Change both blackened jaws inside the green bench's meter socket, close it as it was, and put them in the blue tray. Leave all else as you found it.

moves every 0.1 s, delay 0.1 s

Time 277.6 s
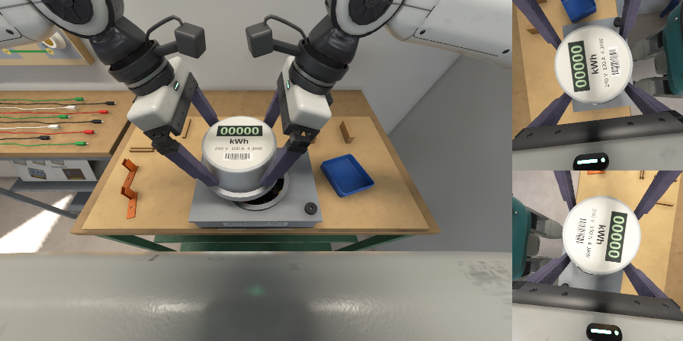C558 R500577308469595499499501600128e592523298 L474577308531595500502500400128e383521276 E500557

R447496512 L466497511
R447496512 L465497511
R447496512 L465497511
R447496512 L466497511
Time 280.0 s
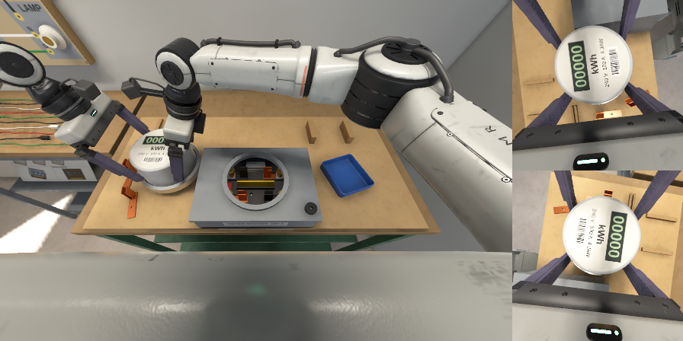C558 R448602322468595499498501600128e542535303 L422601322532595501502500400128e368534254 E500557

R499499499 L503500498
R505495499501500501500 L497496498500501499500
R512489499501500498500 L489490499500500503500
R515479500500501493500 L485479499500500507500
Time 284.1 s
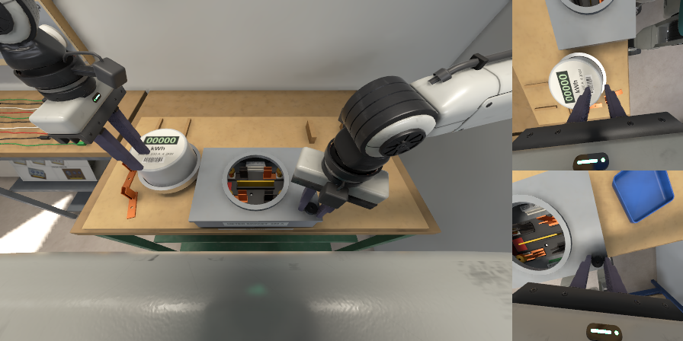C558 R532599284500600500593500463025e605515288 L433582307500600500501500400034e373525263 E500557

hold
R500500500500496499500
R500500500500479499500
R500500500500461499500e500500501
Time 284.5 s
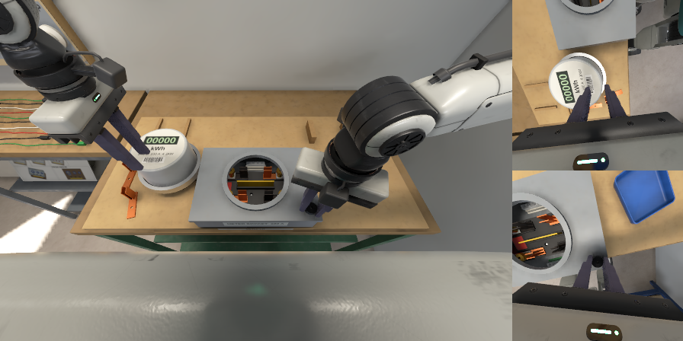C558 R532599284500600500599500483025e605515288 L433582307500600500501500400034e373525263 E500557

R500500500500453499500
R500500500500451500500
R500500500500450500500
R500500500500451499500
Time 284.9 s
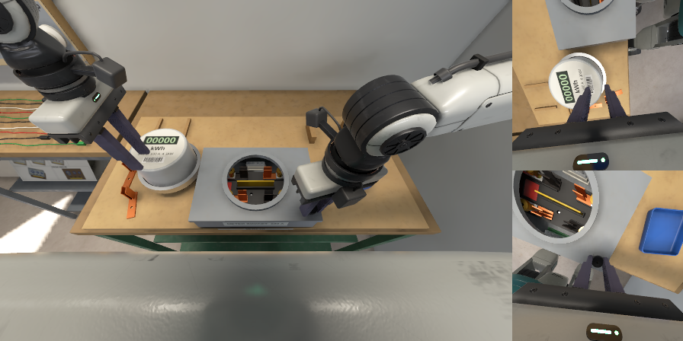C558 R532599284500600500584500554025e606517288 L433582307500600500501500400034e373525263 E500557

R500500500501451499500e500500501
R499500500501451500500
R499500500501451500500
R499500500501453500500
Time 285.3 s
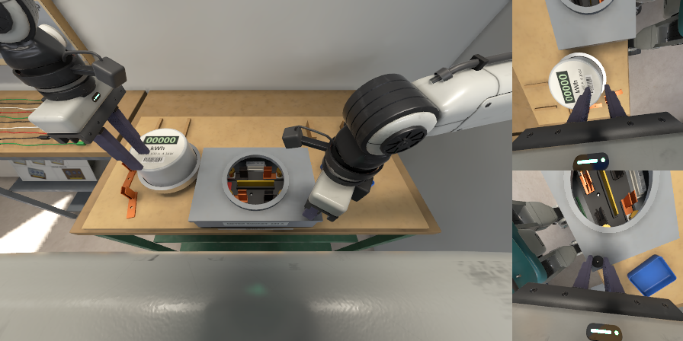C558 R532599284500600500535501594025e606518288 L433582307500600500501500400034e373525263 E500557

R499500500501464500500
R499500499501478500510
R499500499501490500505e500496500
hold
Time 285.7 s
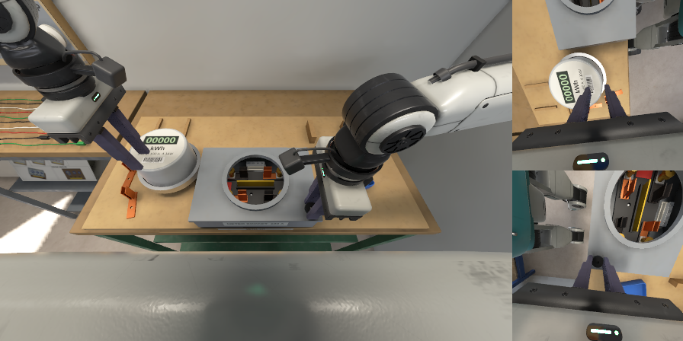C558 R532599284500600499499501600025e606519288 L433582307500600500501500400034e373525263 E500557

hold
hold
hold
R499500500
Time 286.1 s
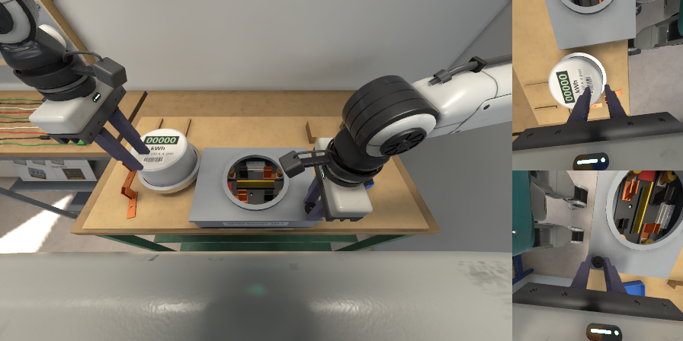C558 R532599283500600500499500600030e606519289 L433582307500600500501500400034e373525263 E500557

R492500498
R486500496
R489500501
R498500505
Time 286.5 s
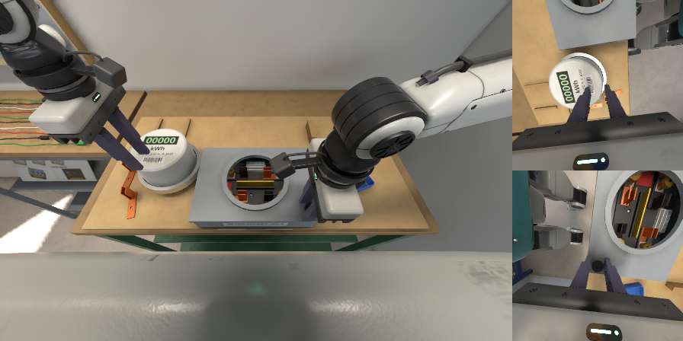C558 R528599283500600500499500600030e602518291 L433582307500600500501500400034e373525263 E500557

R515500507
R527500502
R523500498
R508500493
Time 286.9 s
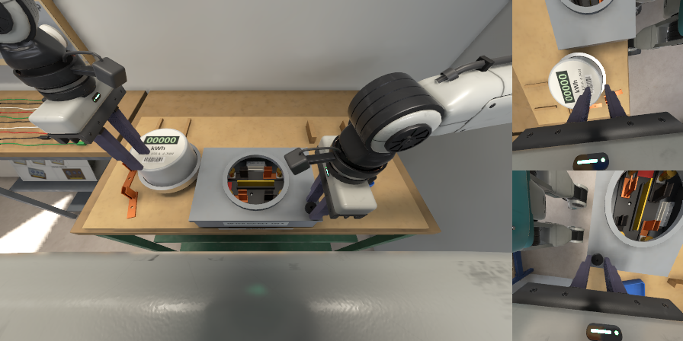C558 R535599284499600500499500600030e610520286 L433582307500600500501500400034e373525263 E500557

R486500493
R472499497
R477499501
R493500506
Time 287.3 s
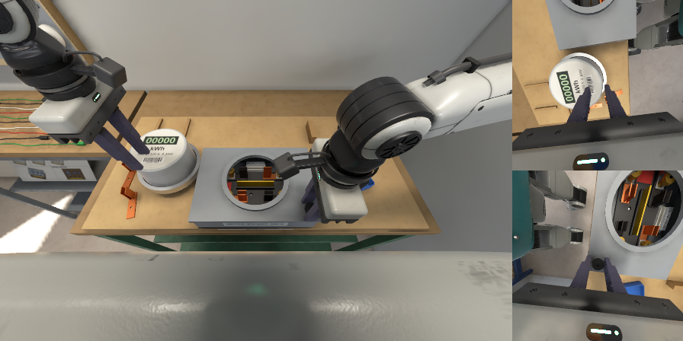C558 R528598283500600501499499600030e602519291 L433582307500600500501500400034e373525263 E500557

R514500506
R527500502e529501479
R523500498
R507500493
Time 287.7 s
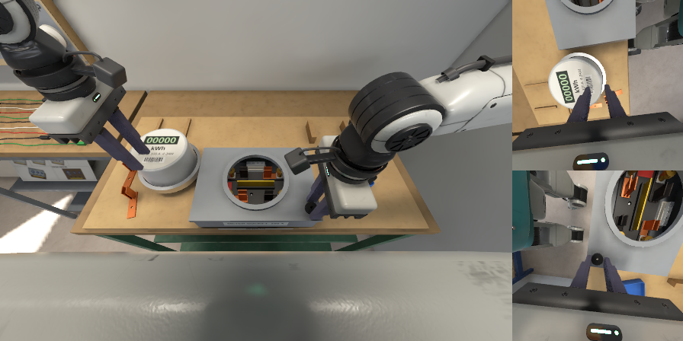C558 R536599284499600500499500600030e610520286 L433582307500600500501500400034e372525263 E500557

R486500493
R472500497
R477500501
R493500506
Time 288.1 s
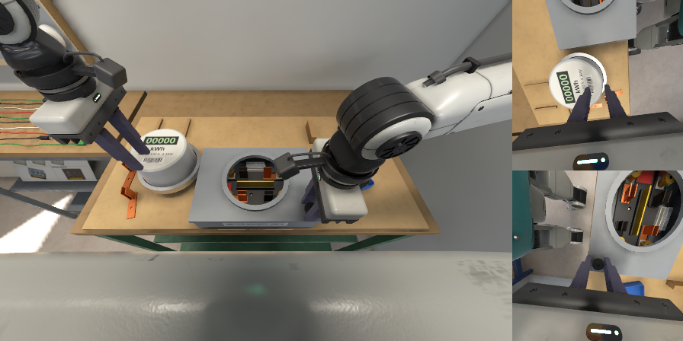C558 R528599284500600501499499600030e602519291 L433583307500600500501500400034e373525263 E500557

R514500507
R527500502
R522500497
R507500493
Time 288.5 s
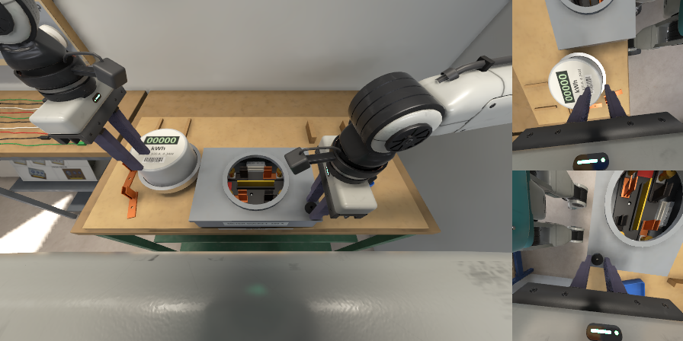C558 R535599283499600500499500600030e610520286 L433582307500600500501500400034e372525263 E500557

R486500493e482495512
R472500497e469492521
R477500501
R494500506
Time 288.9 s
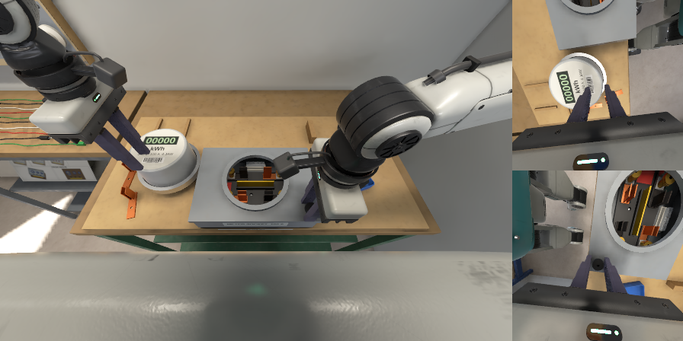C558 R528598284500600500499500600030e602518291 L433582307500600500501500400034e373525263 E500557

R514500507
R527500502
R522500497
R507500492
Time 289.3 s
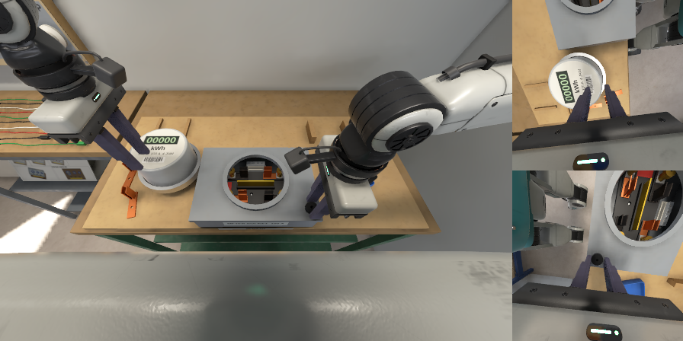C558 R535598284499600500499500600030e610520286 L433582307500600500501500400034e373525263 E500557

R486500493
R472499496
R477499501
R492500506
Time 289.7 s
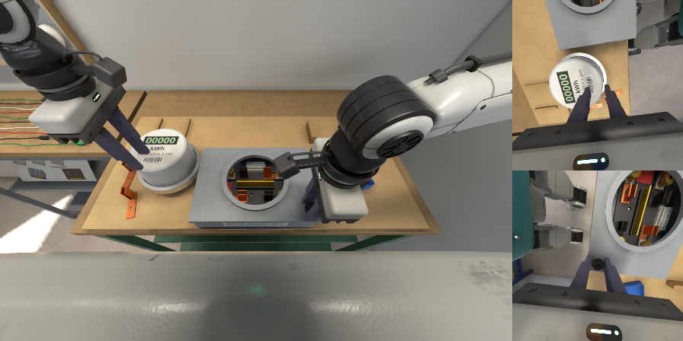C558 R528598283500600500499500600030e602519291 L433582307500600500501500400034e373525263 E500557

R506500504
R513500498
R511500497
hold
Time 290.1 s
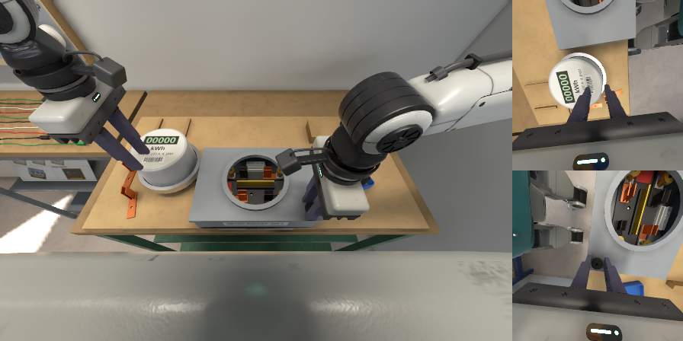C558 R532598284500600500499500600030e606519289 L433582307500600500501500400034e373525263 E500557

hold
hold
R493500498e492495505
R486500496
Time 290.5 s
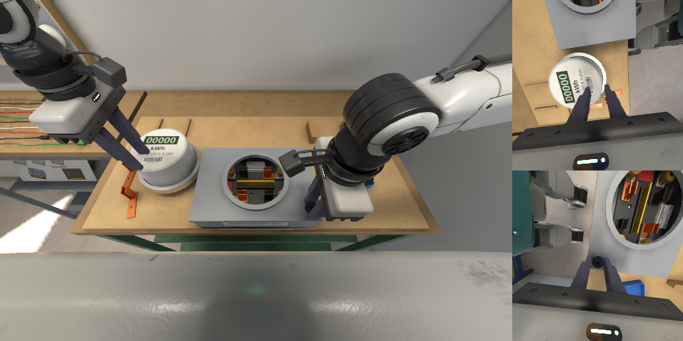C558 R531598283500600500499500600030e605519289 L433582307500600500501500400034e373525263 E500557

R489500501
R497500506
R515500507
R528500502
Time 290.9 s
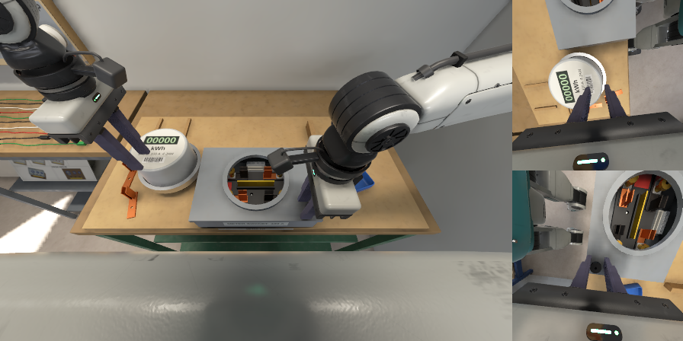C558 R532598284500600499499501600030e605519290 L433582307500600500501500400034e373525263 E500557

R523500497
R507500493
R486500493
R472500497
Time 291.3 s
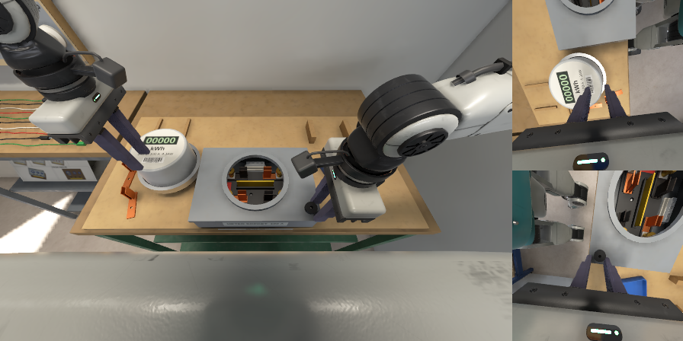C558 R533598283500600501499499600031e607519287 L433582307500600500501500400034e372525263 E500557

R477500501
R493500506e494498503
R514500506e515501489
R527500502e529503479
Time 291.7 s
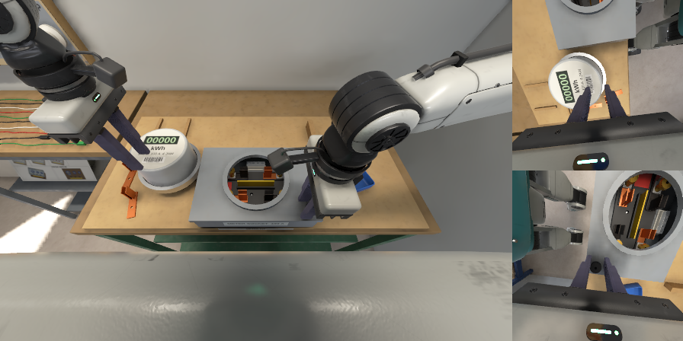C558 R532598284500600500499500600030e605519290 L433582307500600500501500400034e373525263 E500557

R522500498
R507500493
R486500493
R472499497
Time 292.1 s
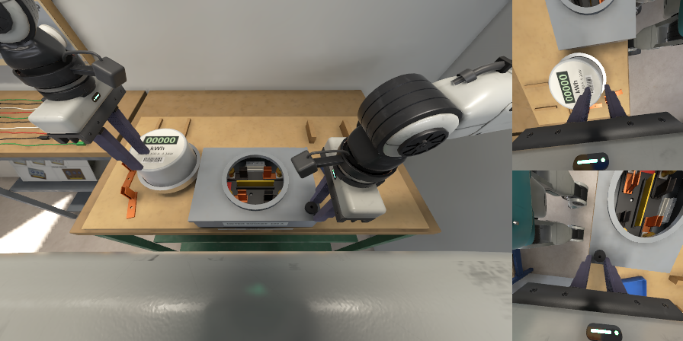C558 R533598283500600501499499600031e607519287 L433582307500600500501500400034e372525263 E500557

R477499501
R493500506
R514500506
R527500502
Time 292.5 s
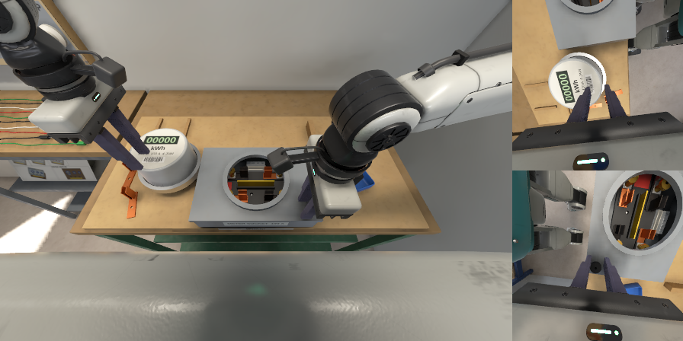C558 R532598284500600500499500600030e605519290 L433582307500600500501500400034e373525263 E500557

R523500498
R509500494
R494500496
R486500501500500499470
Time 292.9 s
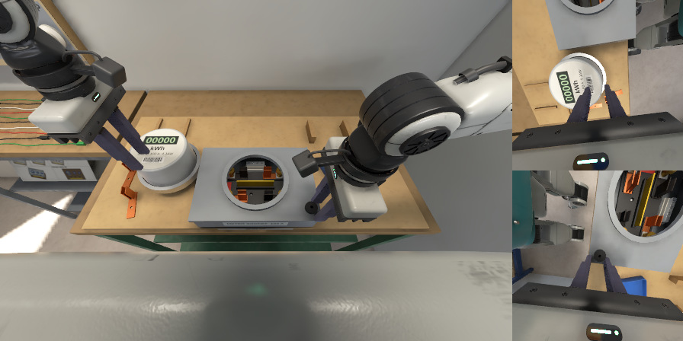C558 R535598283500600501499499600030e609520286 L433582307500600500501500400034e373525263 E500557

R488500501e487495510
hold
R499500499
R499500499500496501500
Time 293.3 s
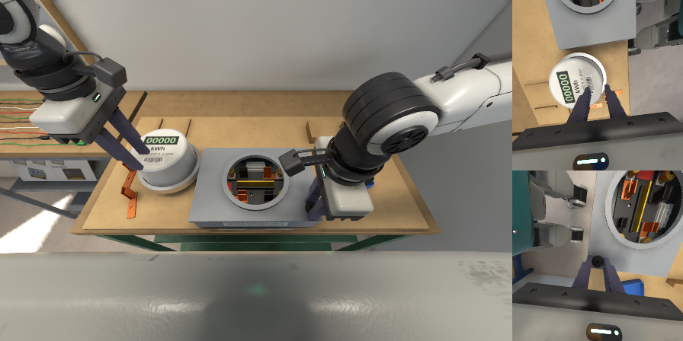C558 R532598284500600500498500600026e606518289 L433582307500600500501500400034e373525263 E500557

R499500499500475501500
R499500499499453500500
R499500499500443500500e500502500
R499500499500441500500
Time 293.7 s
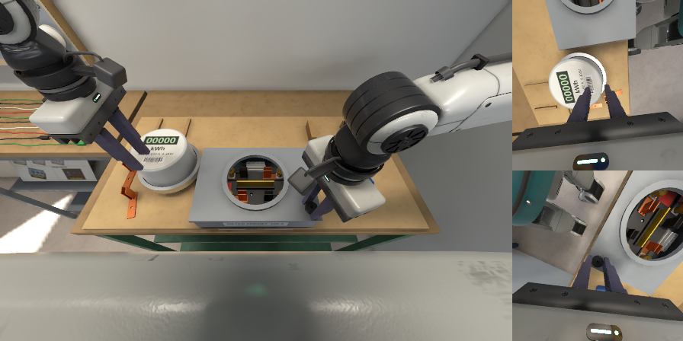C558 R532598284500600501445500583026e606520289 L433582307500600500501500400034e373525263 E500557

R499500499499441500500
R499500498500441500500
R499500498500441500500e500503501
R500500499499441500500
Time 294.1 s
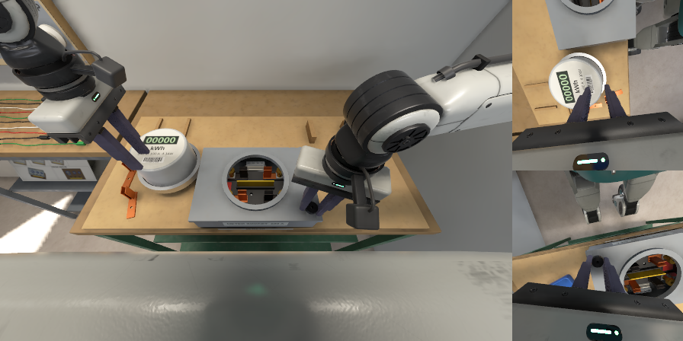C558 R532598284500600500400500500026e606522289 L433582307500600500501500400034e373525263 E500557

R500501499499441500500
R500501499500441500500
R500500499500441500500e500502500
R501500499500445500500
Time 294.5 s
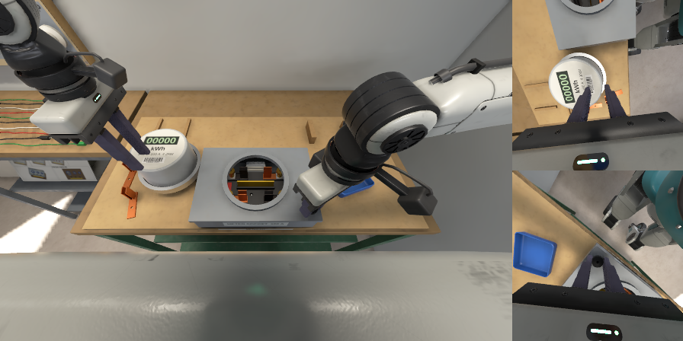C558 R532598284500600500428500430026e606524289 L433583307500600500501500400034e373525263 E500557

R501498499500460500500
R501496499500476499500
R501496499500489499500
hold
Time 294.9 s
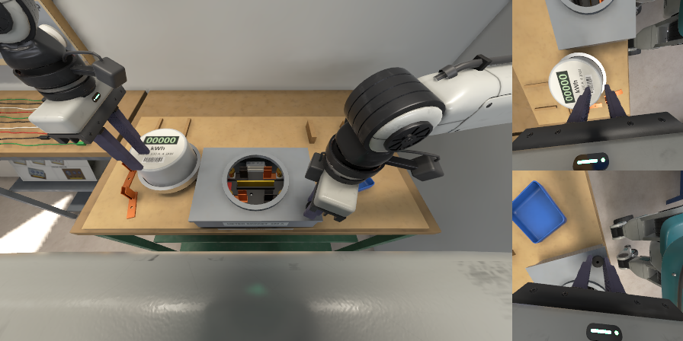C558 R532597284500600500463500407026e607524289 L433582307500600500501500400034e373525263 E500557

hold
hold
R501495499499502500500
R502491500499504500500
R506488503500513500500
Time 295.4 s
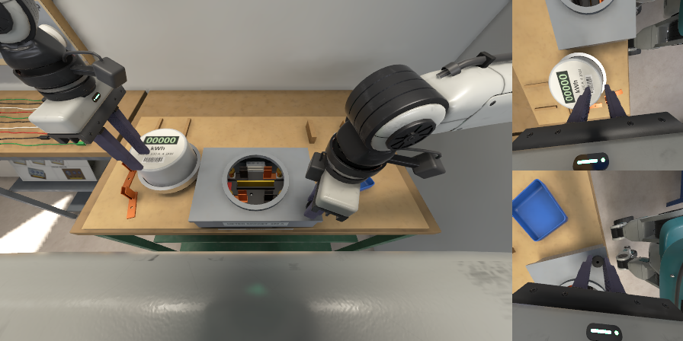C558 R532595283500600500462500407026e607523289 L433582307500600500501500400034e373525263 E500557

R512489506500524500500e511490488
R517493509500535500500
R521498511500544500500
R523501512500548499500
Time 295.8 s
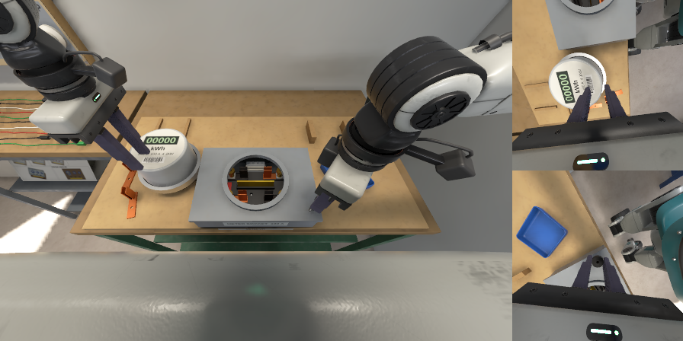C558 R538592287500600500428499430026e614521282 L433582307500600500501500400034e373525263 E500557

R523504512500548499500
R520509510500547500500e516504483
R517515508500547500500e511505487
R513520507501545500500e508508491
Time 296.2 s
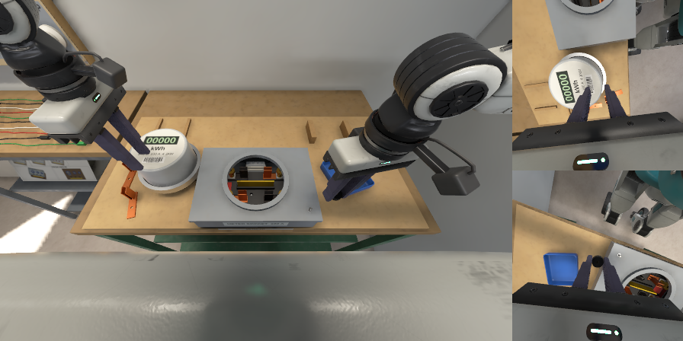C558 R547595291500600499400500495026e621523275 L433582307500600500501500400034e373525263 E500557

R510526505500540499500
R506531503500529500500
R504534502500517500500
R502532501501507500500
